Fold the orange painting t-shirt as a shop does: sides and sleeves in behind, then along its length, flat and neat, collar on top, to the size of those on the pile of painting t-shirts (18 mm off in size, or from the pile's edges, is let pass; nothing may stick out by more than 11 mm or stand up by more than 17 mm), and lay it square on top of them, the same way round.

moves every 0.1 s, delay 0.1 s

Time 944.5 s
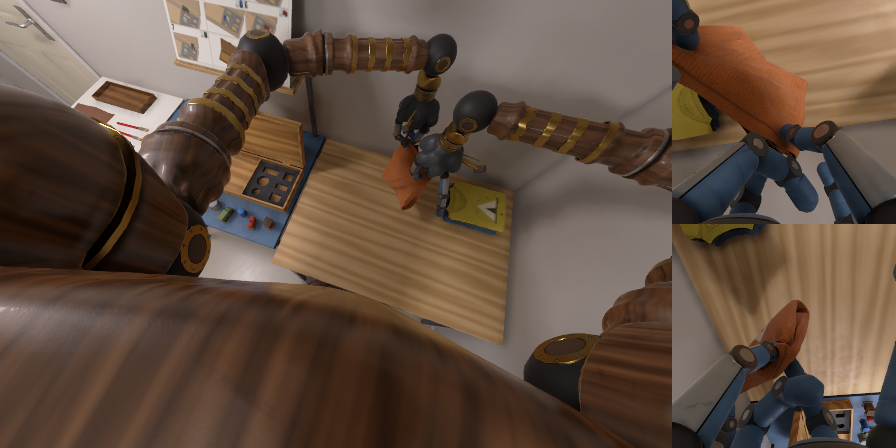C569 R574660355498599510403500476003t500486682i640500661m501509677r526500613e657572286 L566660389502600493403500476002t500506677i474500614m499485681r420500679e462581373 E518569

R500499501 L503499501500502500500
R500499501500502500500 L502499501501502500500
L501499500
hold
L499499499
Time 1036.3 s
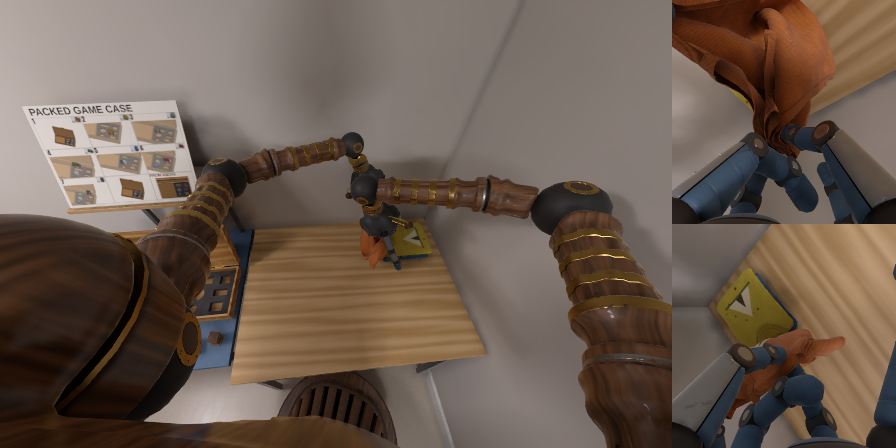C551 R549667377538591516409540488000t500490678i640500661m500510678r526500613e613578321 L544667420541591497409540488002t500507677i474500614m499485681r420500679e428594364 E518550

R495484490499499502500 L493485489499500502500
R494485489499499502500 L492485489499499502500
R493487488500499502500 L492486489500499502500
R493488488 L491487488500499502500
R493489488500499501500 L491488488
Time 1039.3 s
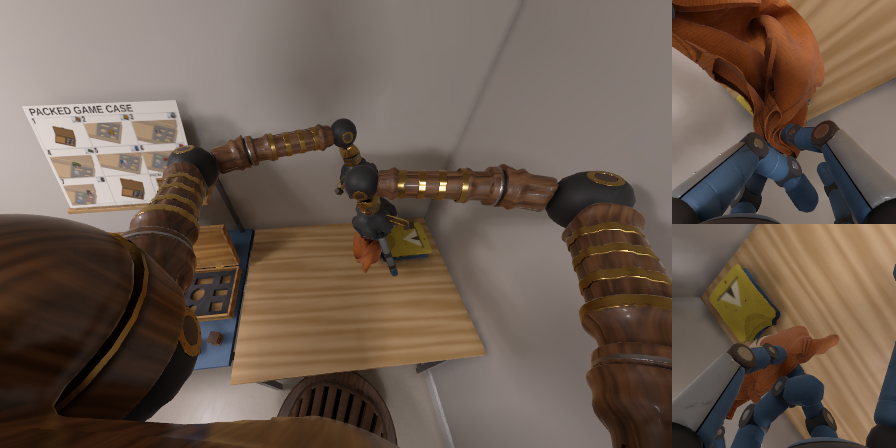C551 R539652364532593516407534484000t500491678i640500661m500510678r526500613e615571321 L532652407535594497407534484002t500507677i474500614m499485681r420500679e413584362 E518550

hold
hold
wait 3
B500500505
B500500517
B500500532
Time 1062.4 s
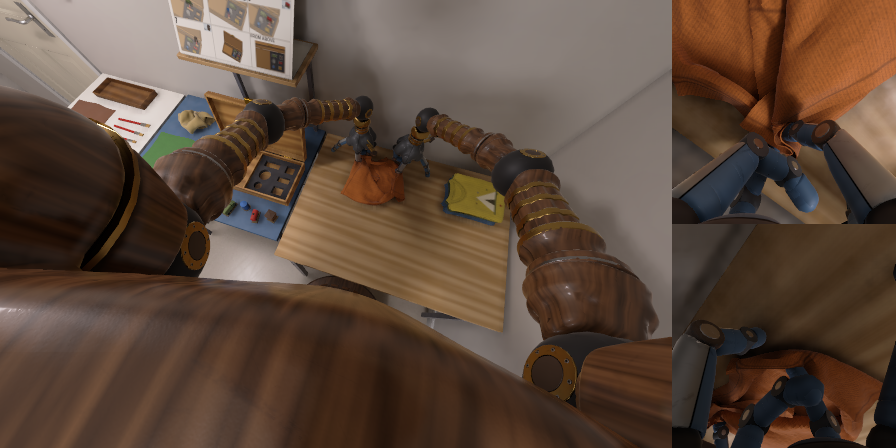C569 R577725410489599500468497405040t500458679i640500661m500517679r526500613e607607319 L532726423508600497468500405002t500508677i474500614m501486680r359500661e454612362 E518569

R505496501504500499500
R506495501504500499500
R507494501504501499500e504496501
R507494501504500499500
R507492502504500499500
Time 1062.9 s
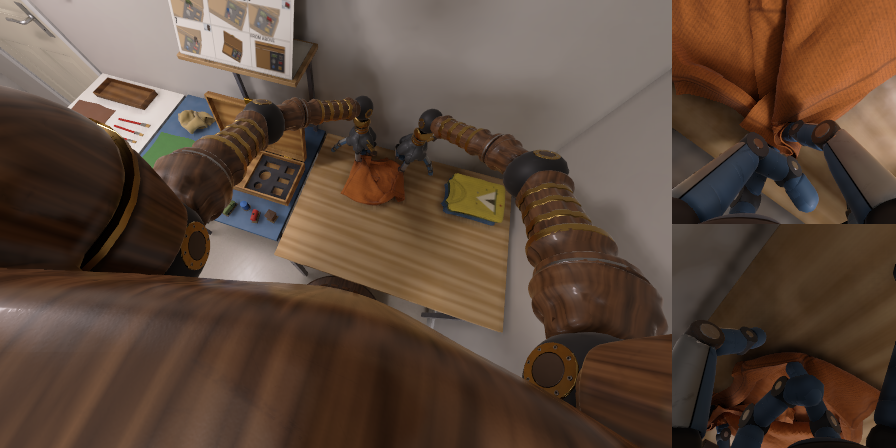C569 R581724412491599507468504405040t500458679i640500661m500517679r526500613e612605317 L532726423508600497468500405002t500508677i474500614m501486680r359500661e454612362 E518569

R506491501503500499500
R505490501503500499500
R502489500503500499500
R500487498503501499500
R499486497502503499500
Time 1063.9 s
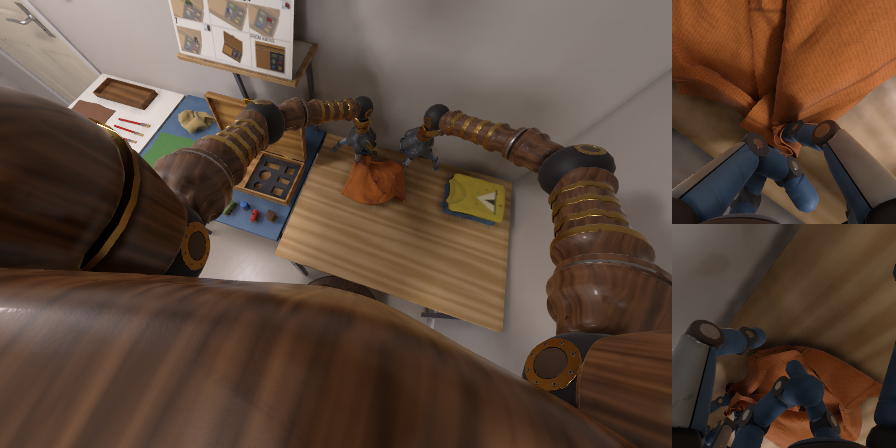C569 R583712412495598517462513408040t500458679i640500661m500517679r526500613e624597313 L532726423508600497468500405002t500508677i474500614m501486680r359500661e454613362 E518569

R495491492500505500500
R494493490499506500500
R493492490499507500500
R491492490499507501500
R490493490499508501500
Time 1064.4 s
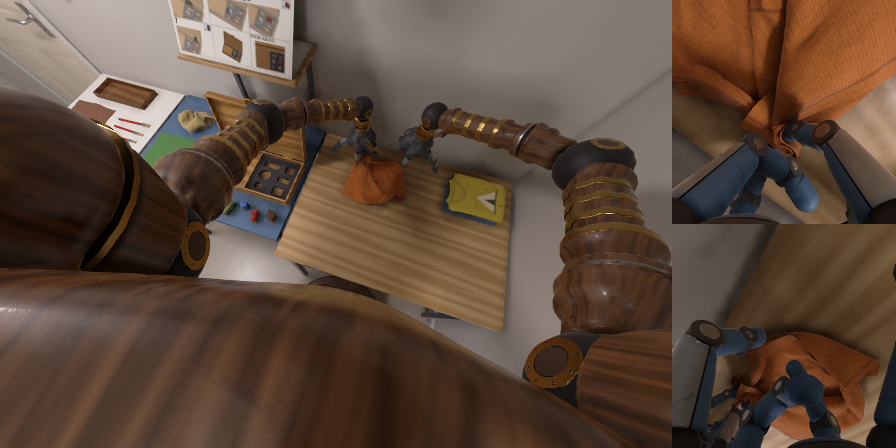C569 R580707408497599517452513413040t500458679i640500661m500517679r526500613e627592313 L532726423508600497468500405002t500508677i474500614m501486680r359500661e454612362 E518569

R490493489499509501500
R489493488499509501500
R488494487498510501500
R486495487498511501500
R485496487499511501500e495498505
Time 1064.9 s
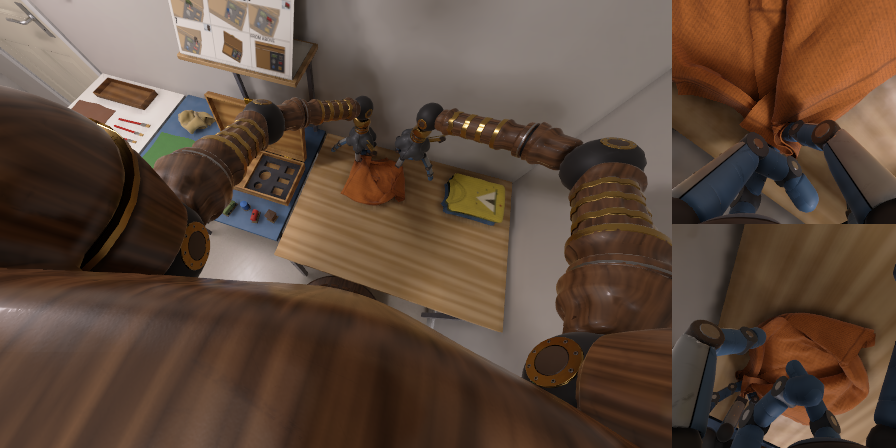C569 R574704402498599515437510423040t500458679i640500661m500517679r526500613e629591312 L532726423508600497468500405002t500508677i474500614m501486680r359500661e454613362 E518569

R484497486499511501500e495499504
R483498486498513501500
R482499485498514501500
R479499484498515502500
R477499483498516503500
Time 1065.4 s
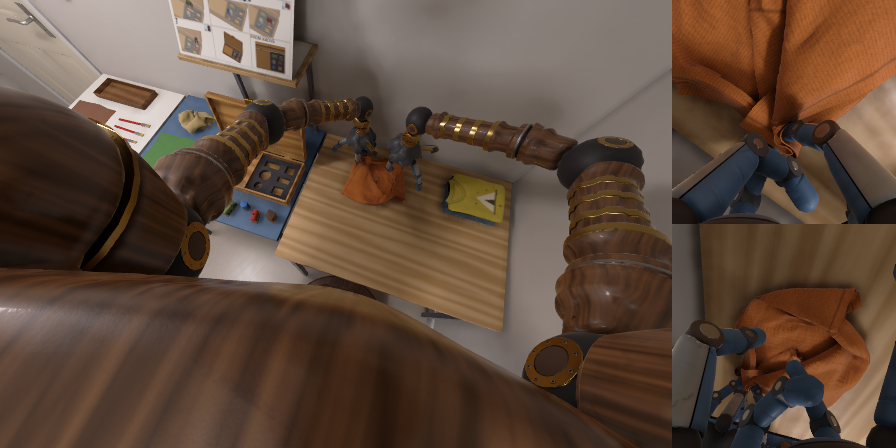C569 R565703395499599513421507440040t500458679i640500661m500517679r526500613e628591313 L532727423508600497468500405002t500508677i474500614m501486680r359500661e454613362 E518569

R475499483498517503500
R474499484499517502500
R473499485499517502500e490508504
R473500485499516502500e490508504
R475499487500515502500e489509504
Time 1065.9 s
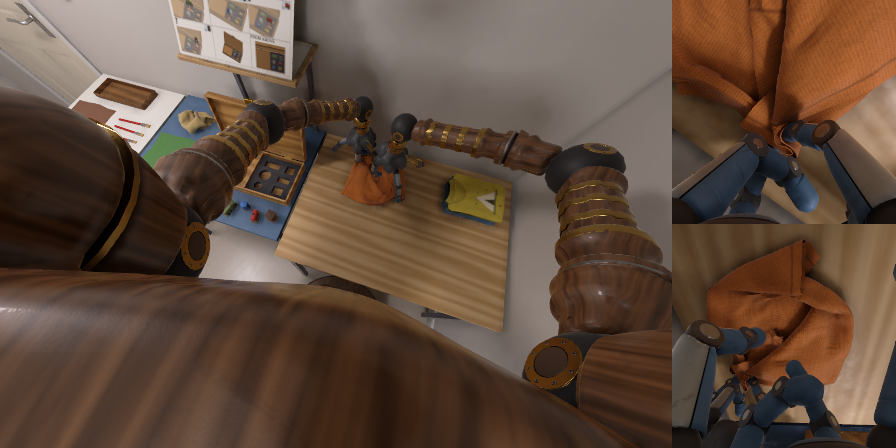C569 R551703386498599511405502468040t500458679i640500661m500517679r526500613e625595313 L532727423508600497468500405002t500508677i474500614m501486680r359500661e454613362 E518569

R476499488500515501500e488509504
R477500490499514501500e486509506
R477502490499513501500
R479503492500512500500
R479504493500511500500
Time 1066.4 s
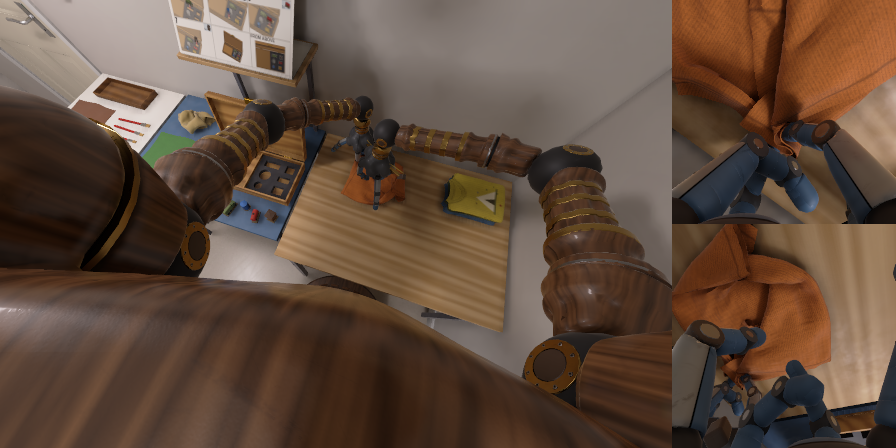C569 R539703380499599510400499496040t500458679i640500661m500517679r526500613e619599315 L532726423508600497468500405002t500508677i474500614m501486680r359500661e454612362 E518569

R480505493500511500500
R481505493500510500500
R482506495500509500500
R482507495499509500500
R483507496499509500500e482507505
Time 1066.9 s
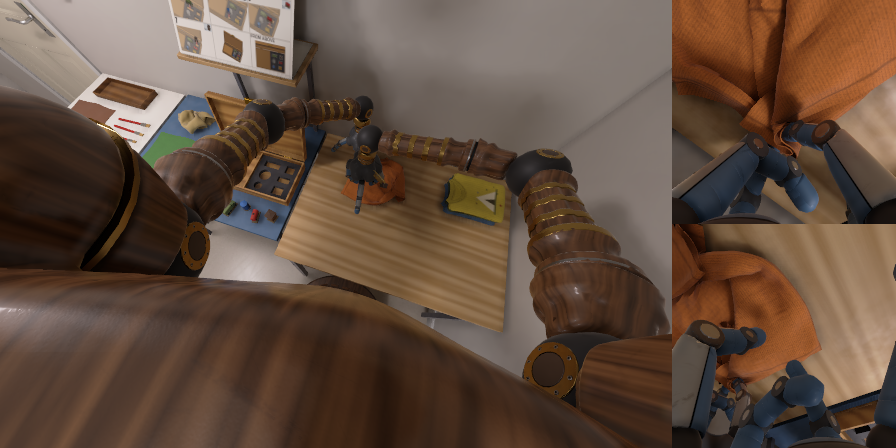C569 R528706377501600510401499516040t500458679i640500661m500517679r526500613e611605318 L532726423508600497468500405002t500508677i474500614m501486680r359500661e454612362 E518569

R484506497500508500500e484505505
R486506497500507500500
R487506497500506500500
R492503498
hold
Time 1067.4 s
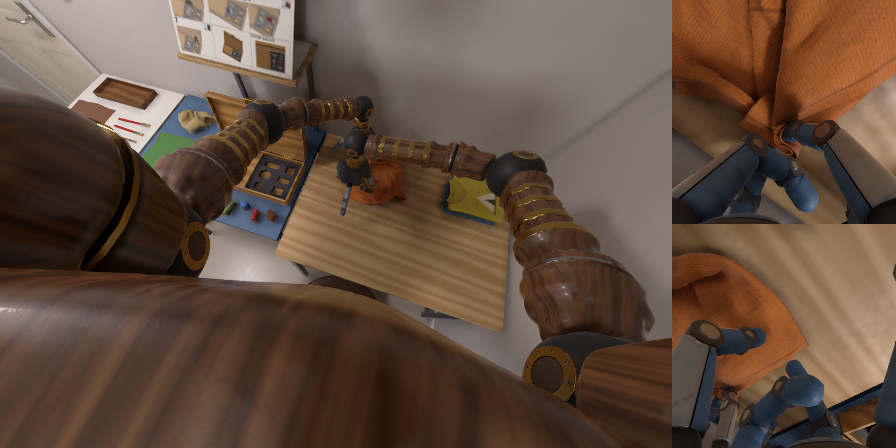C569 R519710376503600508405500531040t500458679i640500661m500517679r526500613e603609319 L532726423508600497468500405002t500508677i474500614m501486680r359500661e455612362 E518569

hold
hold
hold
hold
R501500500
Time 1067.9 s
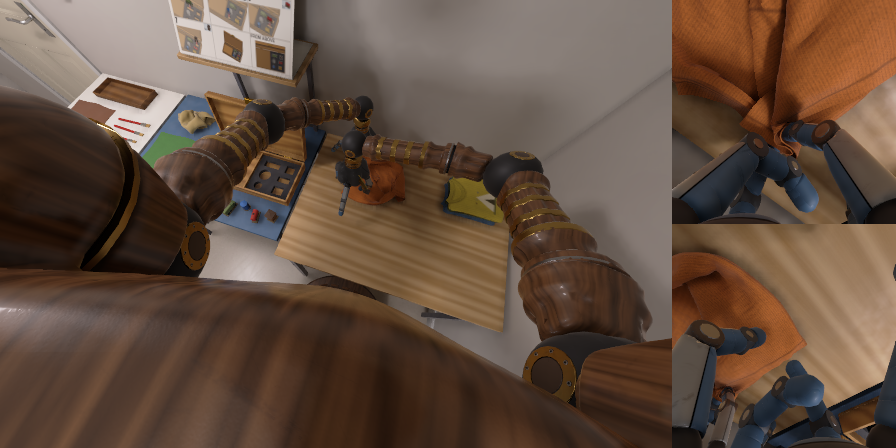C569 R519711376503600508405500532040t500458679i640500661m500517679r526500613e602609320 L532726423508600497468500405002t500508677i474500614m501486680r359500661e455612362 E518569

hold
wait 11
Rt500503500m500503500
Rt500508501m500505500
Rt500508501m500505500
Rt500510500m500505500
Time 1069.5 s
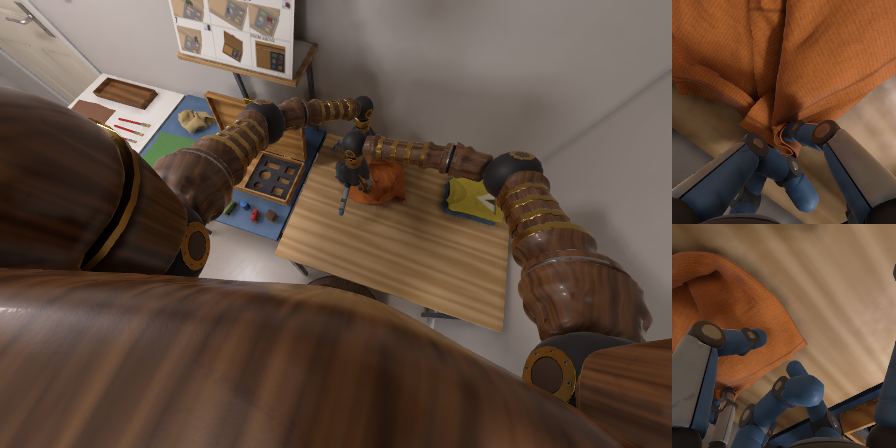C569 R519711376503600508405500531039t500461679i640500661m500519678r526500613e602609320 L532726423508600497468500405002t500508677i474500614m501486680r359500661e455612362 E518569

Rt500509499m500506500
Rt500506499
hold
hold
hold
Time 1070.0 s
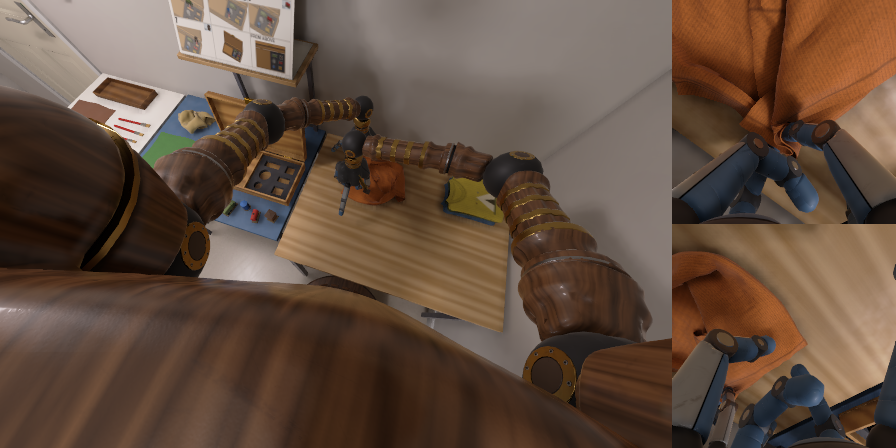C569 R519711376503600508405500531034t500473679i640500661m500526678r526500613e602609320 L532726423508600497468500405002t500508677i474500614m501486680r359500661e455612362 E518569

Rt500501499
Rt500503498
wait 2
R500502498500501500500t500501499
R500505497500503500500
R499507497500503500500
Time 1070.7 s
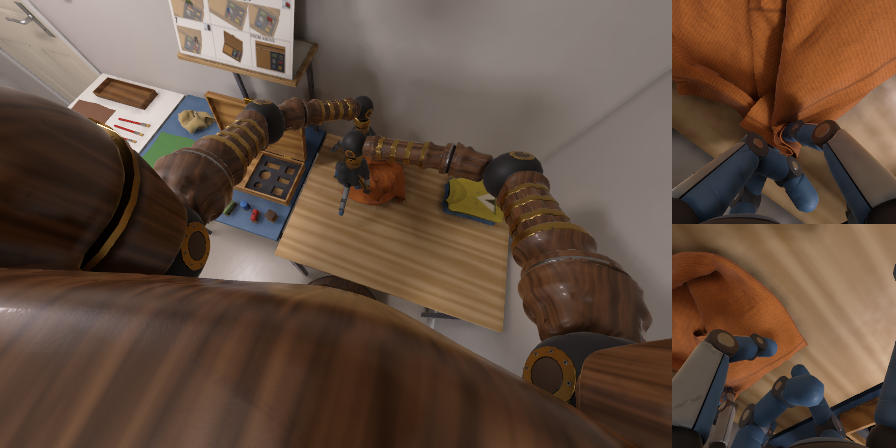C569 R519711376503600508405500532032t500476677i640500661m500527679r526500613e602610319 L532726423508600497468500405002t500508677i474500614m501486680r359500661e455612362 E518569

R499508497500503500500
R499510497500504500500
R499511498501504500500
R499511498501504500500
R500511498500505501500
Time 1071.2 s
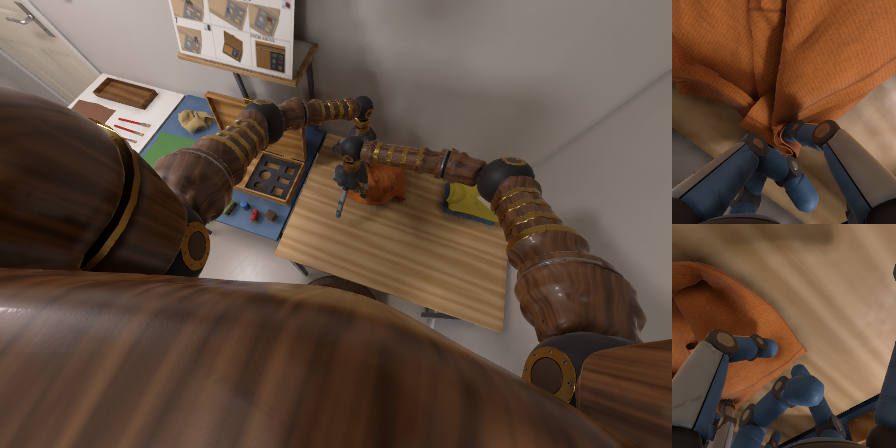C569 R518717375503600508408500539031t500476676i640500661m500527679r526500613e600613318 L532726423508600497468500405002t500508677i474500614m501486680r359500661e455612362 E518569

R500511499500505501500
R501511499500504500500e493504500
R500510498500503500500
R500509499501503500500
R500508499501503500500
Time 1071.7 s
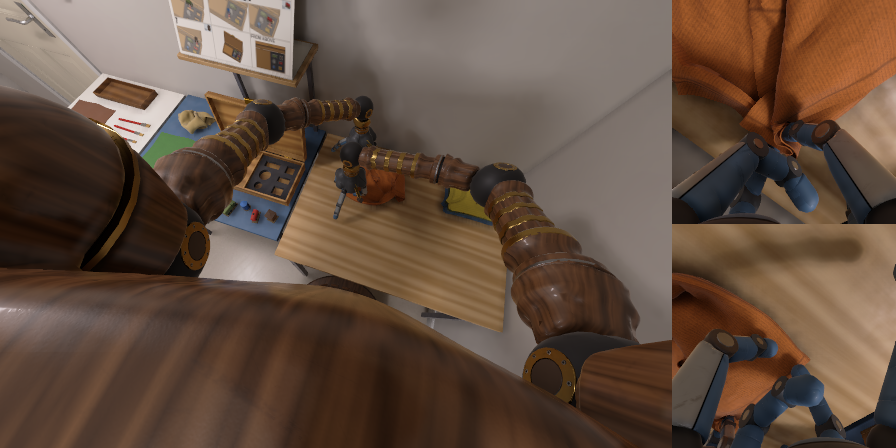C569 R518723375503600507411500546031t500476676i640500661m500527679r526500613e598617317 L532726423508600497468500405002t500508677i474500614m501486680r359500661e455613362 E518569

R500505499500503500500
R500502500
hold
hold
R501499498
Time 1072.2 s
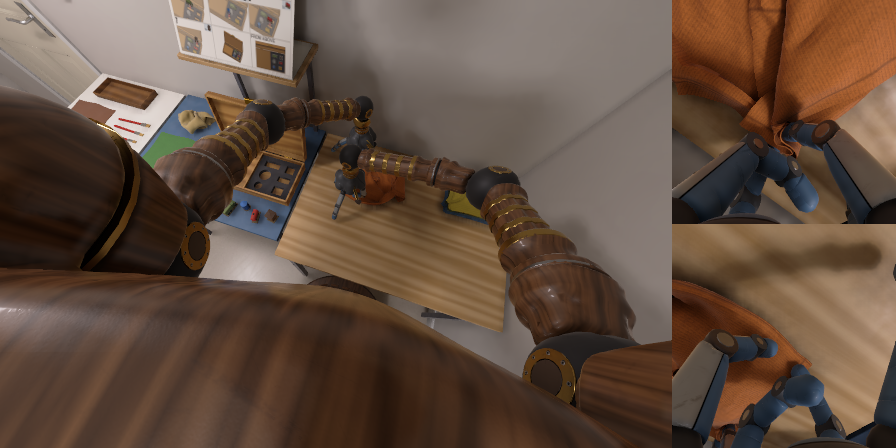C569 R518726375504600507413500549031t500476676i640500661m500527679r526500613e596618316 L532726423508600497468500405002t500508677i474500614m501486680r359500661e455613362 E518569

hold
R501500499
R500501499
R500502499
R500502499
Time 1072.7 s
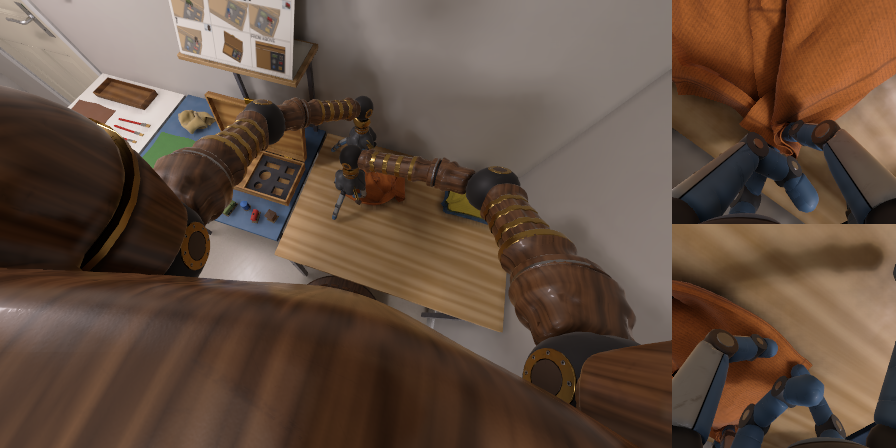C569 R518727375504600507413500549031t500476676i640500661m500527679r526500613e597619316 L532726423508600497468500405002t500508677i474500614m501486680r359500661e455613362 E518569

R501502499
R501502499
R501502499
R500502499
R500502499
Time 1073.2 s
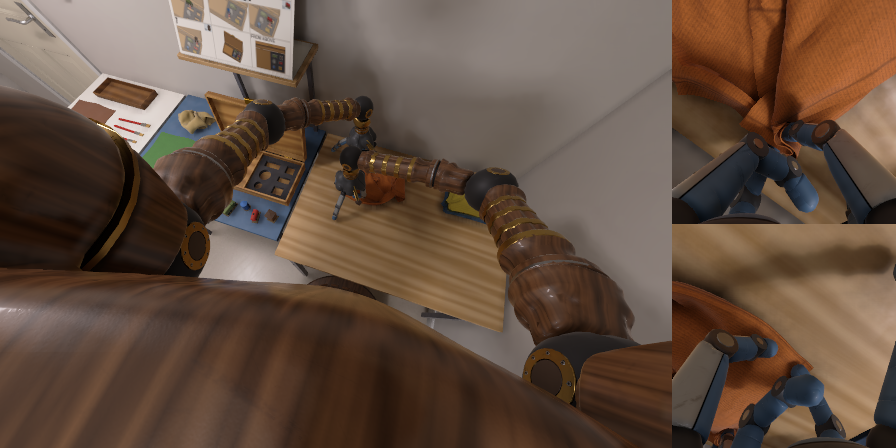C569 R518728375504600507413500549031t500476676i640500661m500526678r526500613e596619316 L532726423508600497468500405002t500508677i474500614m501486680r359500661e455613362 E518569

R501503499m500501501
hold
hold
R501502498
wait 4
Rt500505503m500495500
hold
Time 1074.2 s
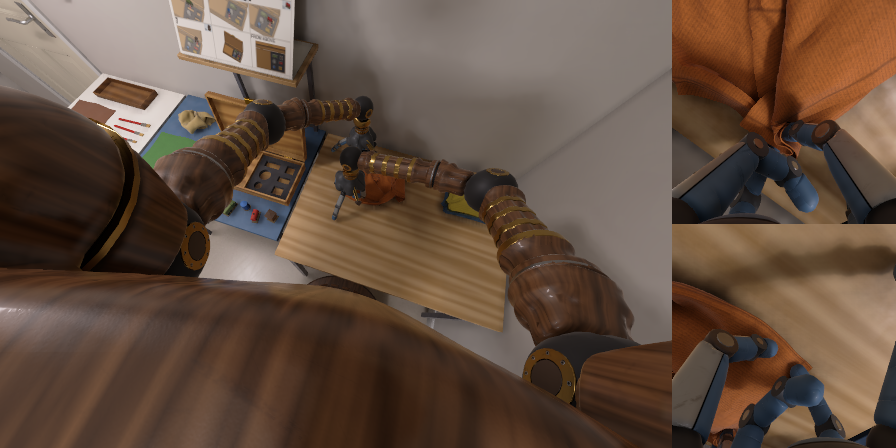C569 R518729376503600508413499549029t500476676i640500661m500525678r526500613e596620316 L532726423508600497468500405002t500508677i474500614m501486680r359500661e455613362 E518569

Rt500505503m501495500
Rt500506501m501495500
Rt500509499m500495500
Rt500511497m500495500
Rt500509497m500495500
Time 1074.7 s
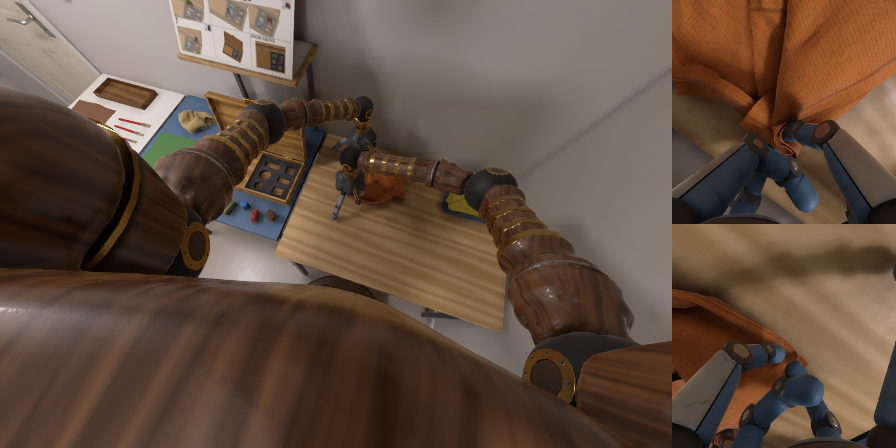C569 R518728376504600507413500549008t500490677i640500661m500517678r526500613e596620316 L532726424508600497468500405002t500508677i474500614m501486680r359500661e455613362 E518569

Rm500495500
Rm500495499
Rm500495499
Rm501494499
hold
Rm501493498
Rm500492497
hold
R502501498500499499500
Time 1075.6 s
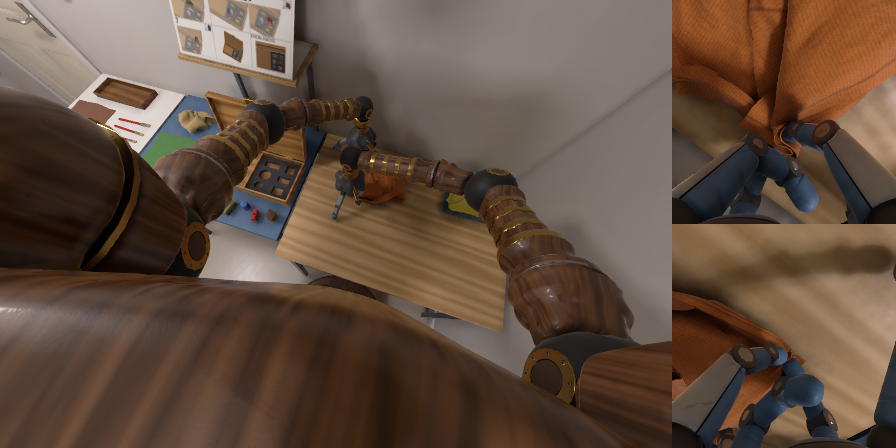C569 R518728376503600508413499549001t500492678i640500661m500512679r526500613e596620316 L532726423508600497468500405002t500508677i474500614m501486680r359500661e455613362 E518569

R502497498500498499500
R502492498500496500500
R502488499500495500500
R503487499500495500500
R503487498500494500500
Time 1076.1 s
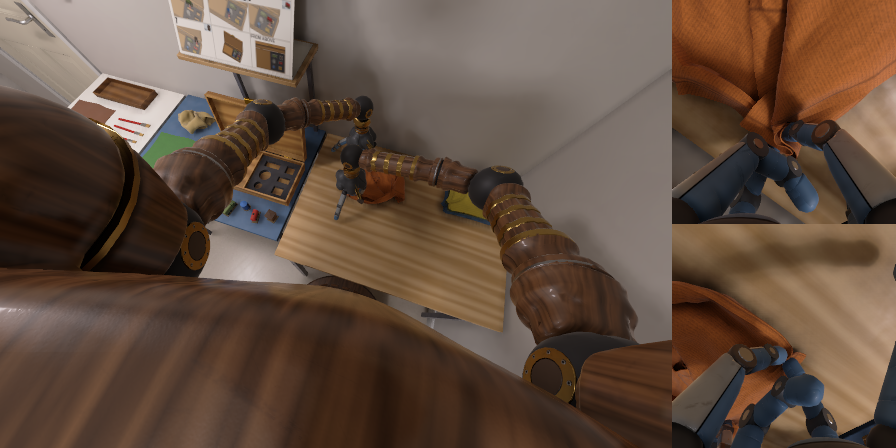C569 R518725375503600508410500544001t500491678i640500661m499512679r526500613e598618316 L532726423508600497468500405002t500508677i474500614m501486680r359500661e455613362 E518569

R505487498500493499500
R507487499500493499500
R510488499499493500500
R512489499499493500500e511490501
R514490499500493500500e512490501
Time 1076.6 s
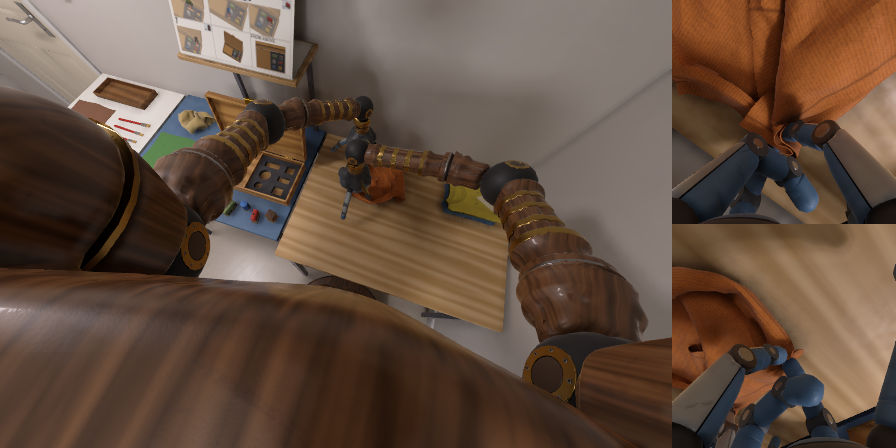C569 R522718375503600508405500531001t500491678i640500661m499512679r526500613e603614317 L532726423508600497468500405002t500508677i474500614m501486680r359500661e455613362 E518569

R515491499500494500500e512492499
R515492499500494500500
R515494499500494500500
R514495499500495500500
R513496499500496500500
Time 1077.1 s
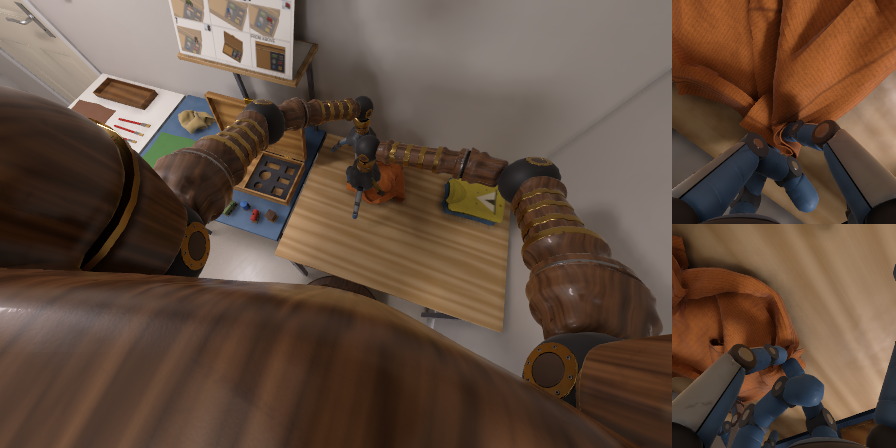C569 R530714375502600509402500520001t500491678i640500661m499512679r526500613e610609316 L532726423508600497468500405002t500508677i474500614m501486680r359500661e455613362 E518569

R509497499
R504499498499499499500
hold
R500499499500500500500
hold
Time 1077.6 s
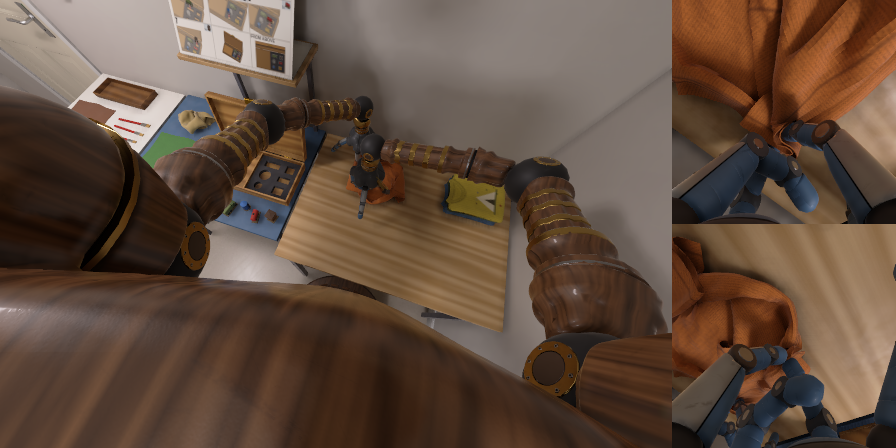C569 R533714375502600508401501517001t500491678i640500661m499512679r526500613e613608315 L532726423508600497468500405002t500508677i474500614m501486680r359500661e455613362 E518569

hold
hold
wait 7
L500500499499500500500
L500500499498500501500
L500501499498500501500
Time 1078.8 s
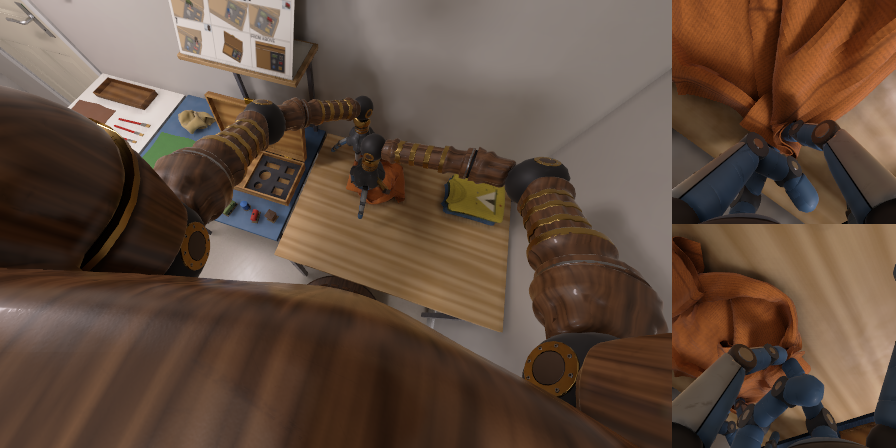C569 R533713375502600508401501517001t500491678i640500661m499512679r526500613e614608315 L532727423508600496468499405002t500508677i474500614m501486680r359500661e455613362 E518569

hold
hold
hold
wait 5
Lm499495501
hold
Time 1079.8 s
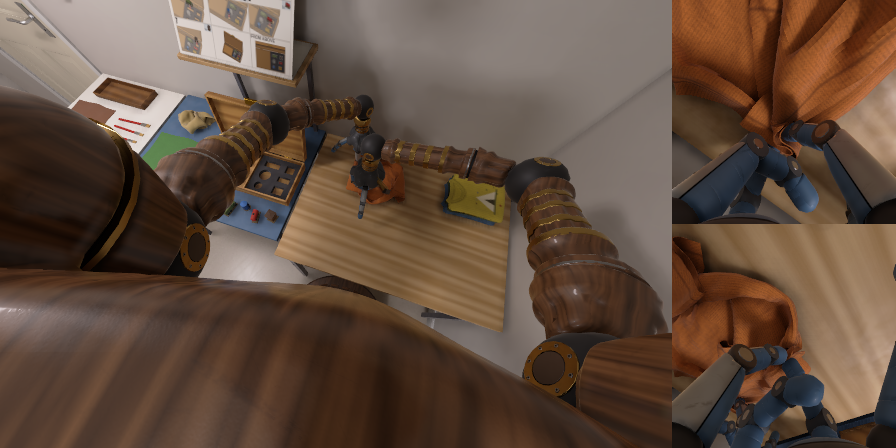C569 R533713375502600508401501517001t500491678i640500661m499512679r526500613e613608315 L532727424507600494468497405002t500508677i474500614m501486680r359500661e457613362 E518569

Lm499495500
Lm500495500
Lm500495500
Lm500495500
Lm500495500
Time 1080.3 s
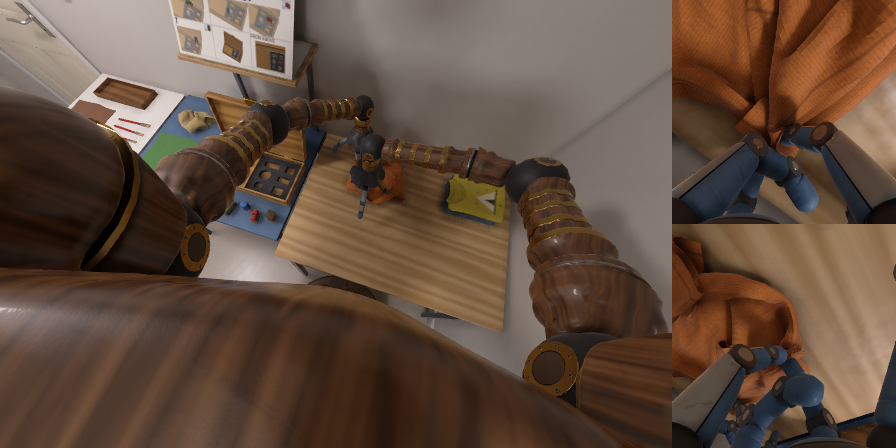C569 R533713375502600508401501517001t500491678i640500661m499512679r526500613e613608315 L532727423507600494468497405006t500502674i474500614m500477681r359500661e457613362 E518569

Lm500495500
Lm500495500
Lm500495499
Lm500495499
hold
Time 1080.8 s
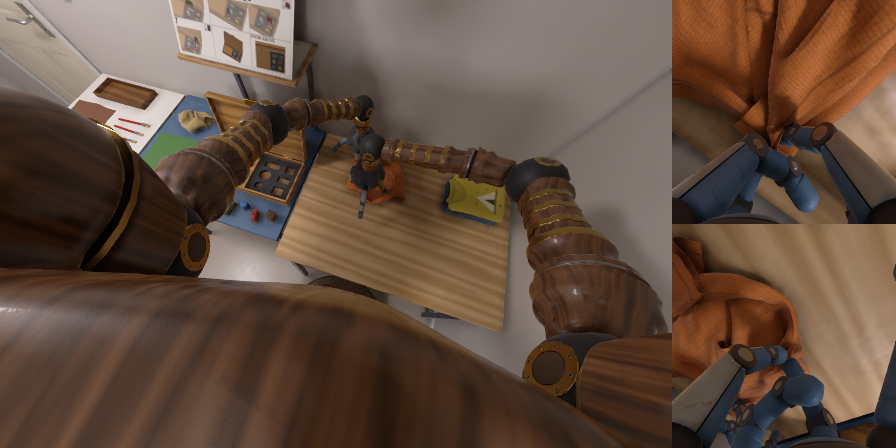C569 R533713375502600508401501517001t500491678i640500661m499512679r526500613e614608315 L532727423507600494468497405012t500502674i474500614m500470680r359500661e457613362 E518569

Lm500498499
hold
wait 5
L500499498499500500500
L500500499498499500500
L500500499498499501500
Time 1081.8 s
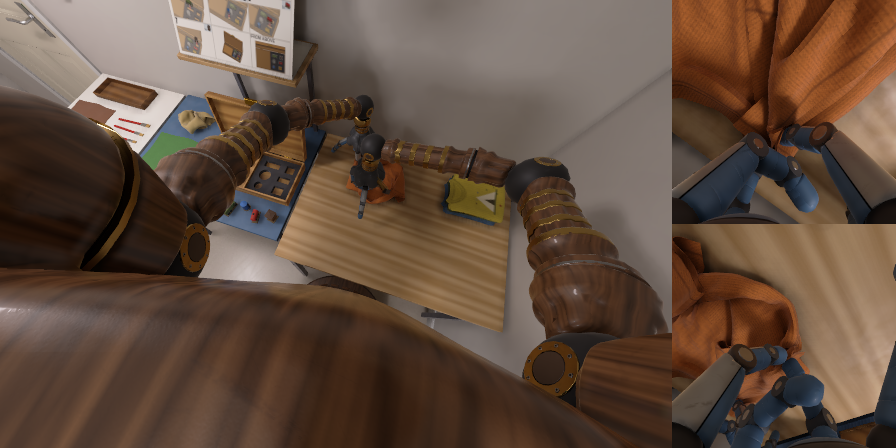C569 R533713375502600508401501517001t500491678i640500661m499512679r526500613e614608315 L532727423507600494468496405014t500502674i474500614m500468679r359500661e458613362 E518569

L500500498
hold
hold
L500500499
hold
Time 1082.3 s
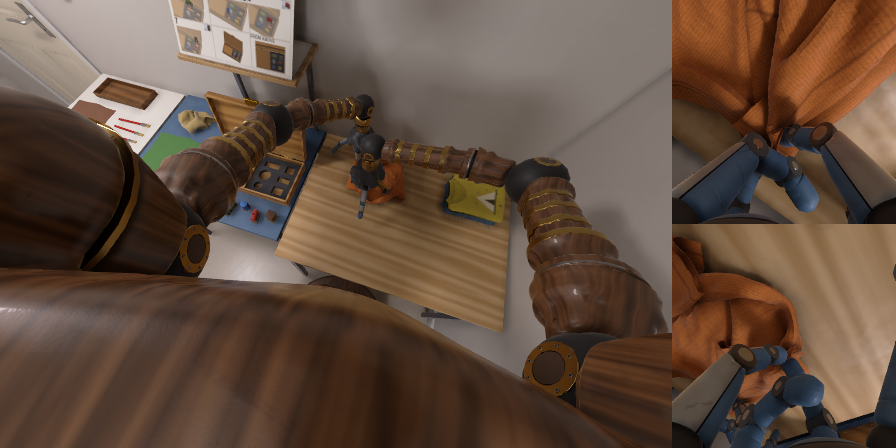C569 R533713375502600508401501517001t500491678i640500661m499512679r526500613e613608315 L532728423506599492469494405014t500501673i474500614m500468679r359500661e460613362 E518569

hold
hold
Lm500494501
Lm500495499
Lm500495499
Lm500494500
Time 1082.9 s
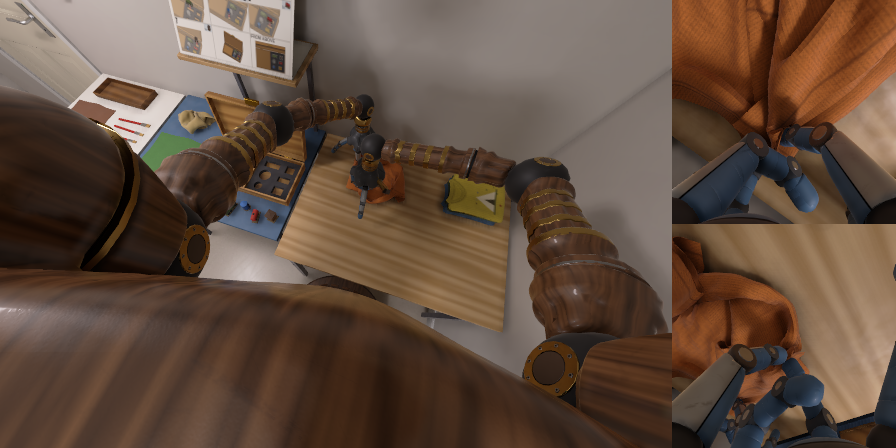C569 R533713375502600508401501517001t500491678i640500661m499512679r526500613e614608315 L532728423506599492469494405017t500501673i474500614m500465678r359500661e461613362 E518569

Lm500492501
Lm500492501
Lm500491501
Lm500491501
Lm500491501
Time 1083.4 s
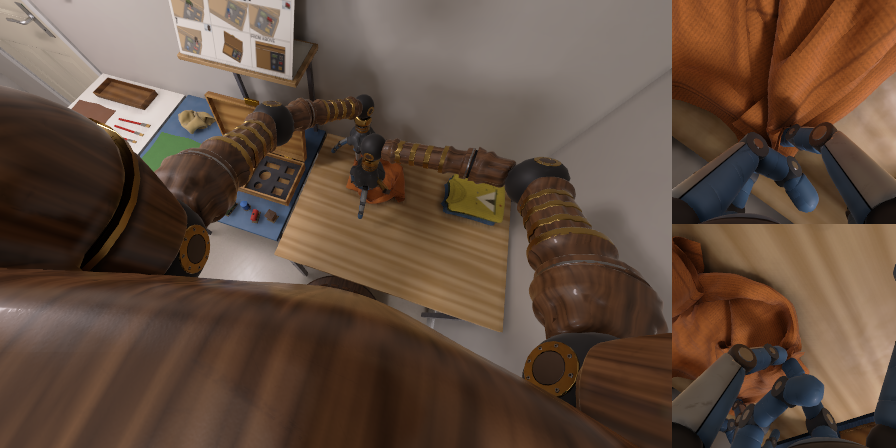C569 R533713375502600508401501517001t500491678i640500661m499512679r526500613e614608315 L532728423506599492469494405025t500501673i474500614m500457678r359500661e461613362 E518569

Lm500492501
hold
hold
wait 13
L499498498502500499500
L499497498505500498500
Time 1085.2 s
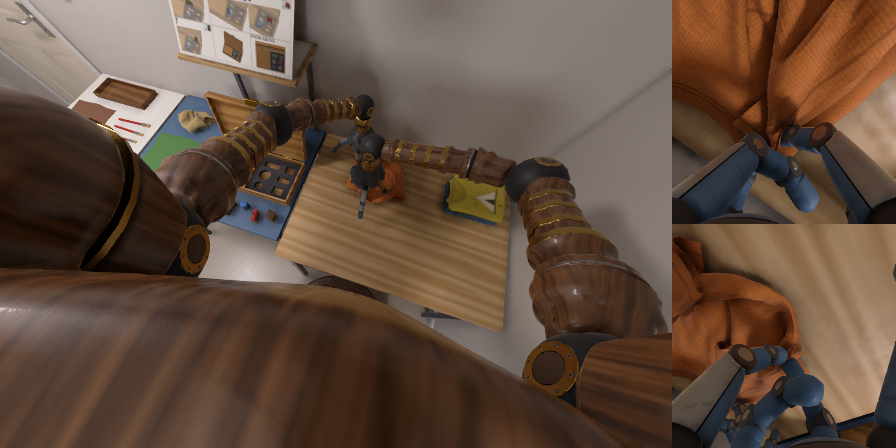C569 R533713375502600508401501517001t500491678i640500661m499512679r526500613e614608315 L532728423506599492469495405029t500501673i474500614m500452678r359500661e460613362 E518569

L497497498507500498500
L498496496508500497500
L499496495508500497500
L499497495508500497500
L499498495507500497500
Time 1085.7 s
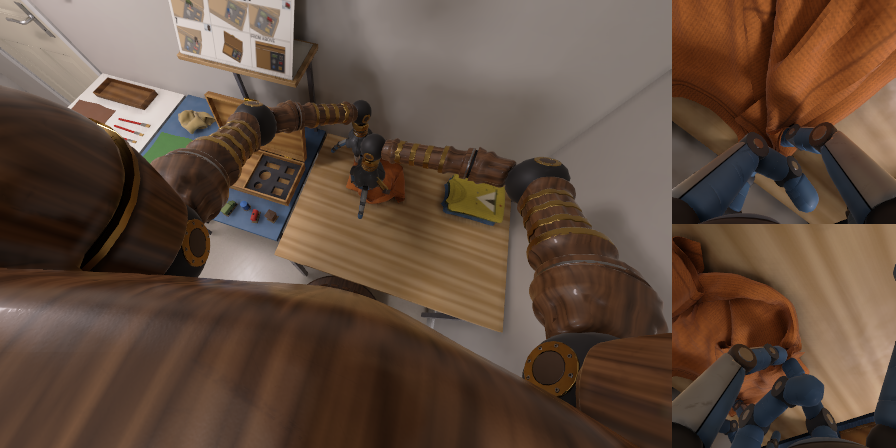C569 R533713375502600508401501517001t500491678i640500661m499512679r526500613e614608315 L532726423511599505469508405033t500501673i474500614m500448679r359500661e447614362 E518569

L499498495505500498500
hold
hold
hold
hold
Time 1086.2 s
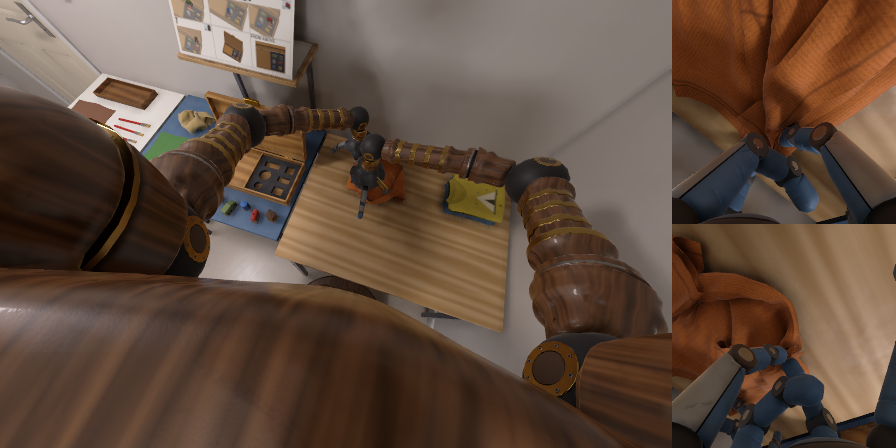C569 R533713375502600508401501517001t500491678i640500661m499512679r526500613e614608315 L532726422514598512469516406033t500501673i474500614m500448679r359500661e441614361 E518569

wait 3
Lm500505502
hold
Lm500505502
Lm500505501
Lm500505501
Lm500505501
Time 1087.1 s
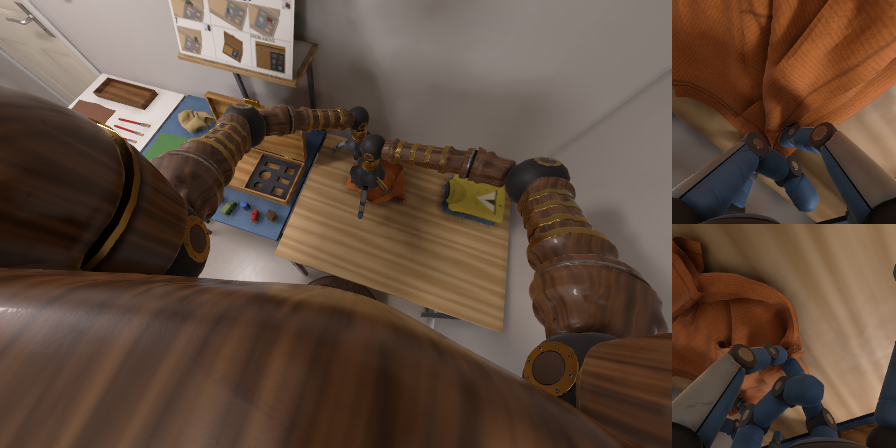C569 R533713375502600508401501517001t500491678i640500661m499512679r526500613e614608315 L532726422514598512469516406028t500501673i474500614m500454681r359500661e441614361 E518569

Lm500505501
Lm500505501
Lm500505501
Lm500505501
Lm500505501
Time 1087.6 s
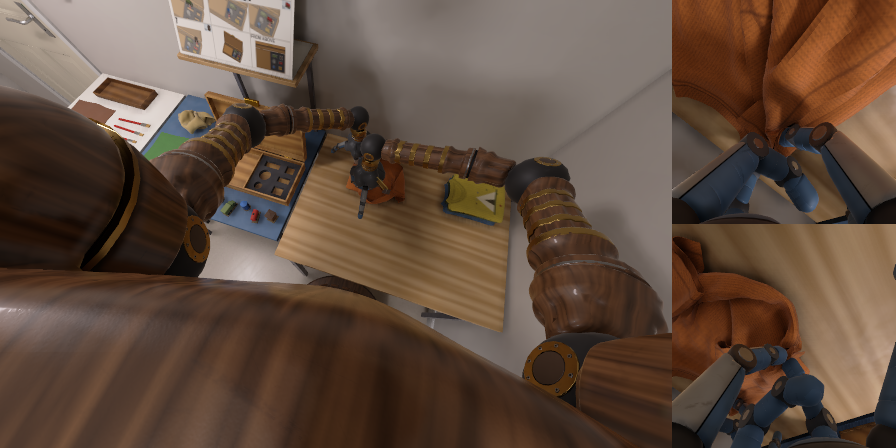C569 R533713375502600508401501517001t500491678i640500661m499512679r526500613e614608315 L532726422514598512469516406021t500501673i474500614m500461683r359500661e441614361 E518569

Lm500505501
Lm500505501
Lm500506500
Lm500507499
Lm500509498
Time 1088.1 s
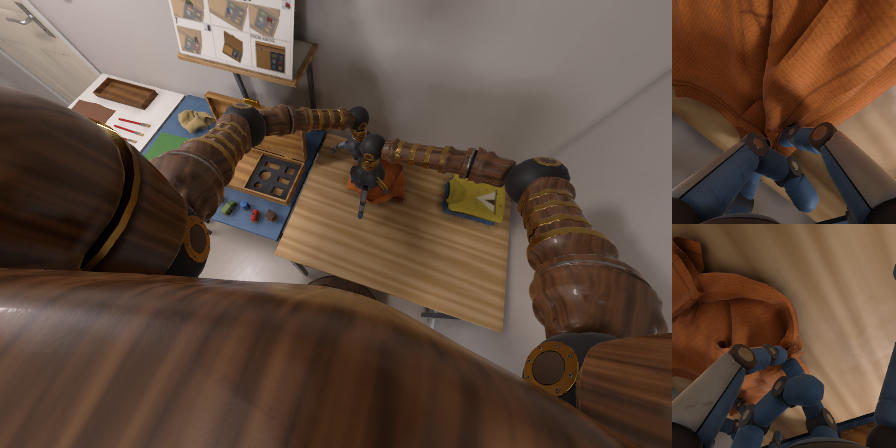C569 R533713375502600508401501517001t500491678i640500661m499512679r526500613e614608315 L532726422514598512469516406014t500501673i474500614m500468684r359500661e441614361 E518569

Lm500509498
Lm500509498
Lm500509497
L500498498m500510497
L500495498m500510496
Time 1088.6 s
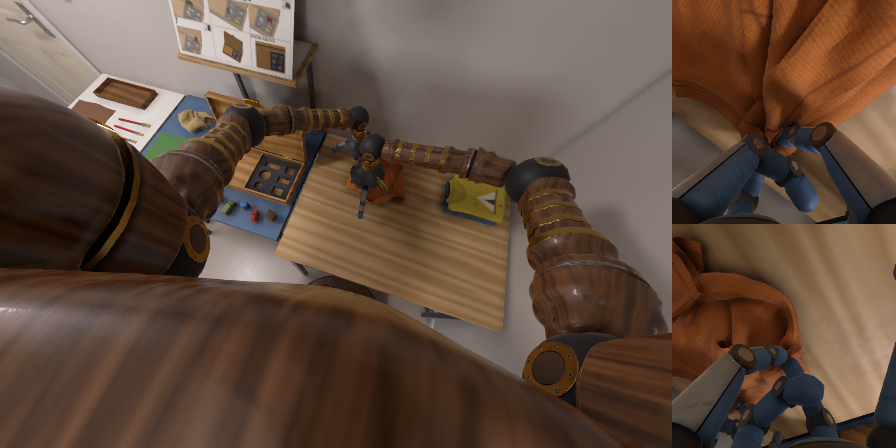C569 R533713375502600508401501517001t500491678i640500661m499512679r526500613e614608315 L532726422514598512469516406002t500501673i474500614m500480682r359500661e441614361 E518569

L500493498m500510496
L500491498m500511495
L500490497499500501500t500499499
L499490497m500511495
L500489496498500501500
